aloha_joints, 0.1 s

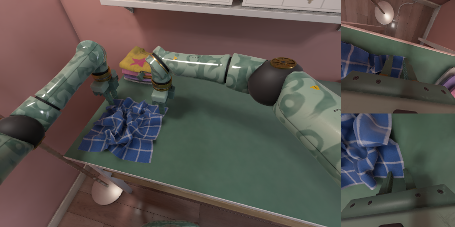R joints 96 -1 -99 61 -119 95 -44, 560 29 13, 0 0 -100, 98 -22 0, 29. L joints 68 26 -43 70 98 -132 -27, 609 250 13, 0 0 -100, 98 -21 0, 27. Torso joints 251. Base. Head 0 52. Camera 178 0 458, 62 0 -78, 0 -100 0
[1.190, 0.445, -0.757, 1.230, 1.716, -2.301, -0.469, 0.25, 1.678, -0.017, -1.733, 1.060, -2.076, 1.656, -0.765, 0.26, 0.251, 0.000, 0.000, 0.000, -0.001, 0.901]

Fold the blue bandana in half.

[1.185, 0.448, -0.757, 1.236, 1.714, -2.297, -0.469, 0.25, 1.677, -0.016, -1.735, 1.065, -2.078, 1.653, -0.758, 0.26, 0.250, 0.000, 0.000, 0.000, -0.001, 0.901]
